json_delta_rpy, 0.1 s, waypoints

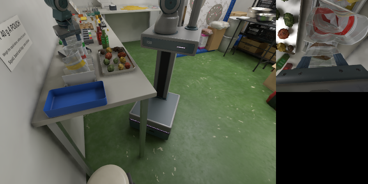R 443 -418 964, -20 -20 -96, 92 -37 -12, 63. Base. Camera 938 191 1236, -69 -30 -66, -40 92 0

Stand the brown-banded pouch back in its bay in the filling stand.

{"arm": {"position": {"x": 0.0, "y": -0.1, "z": -0.1}, "grip": 0.58}, "base": {"forward": -0.1, "left": 0.0, "turn_left": -0.1}}
